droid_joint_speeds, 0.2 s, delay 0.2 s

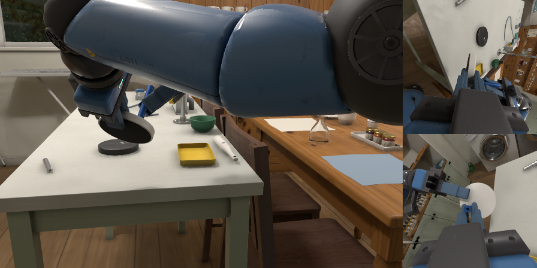R joints 11 22 73 65 -85 -49, 627 -116 153, 29 86 -41, 71 -48 -51, 11. L joints -13 25 76 39 -69 21, 650 -51 143, 34 -68 -65, 6 -67 74, 15. Torso joints 765. Camera 287 417 266, 39 -88 -26, -91 -41 0

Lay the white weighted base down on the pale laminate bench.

[0.01, 0.69, -1.29, 0.01, -0.42, -1.62, 1.00, 0.00, 0.00, 0.01, 0.00, 0.00, 0.00, 1.00, 0.000]
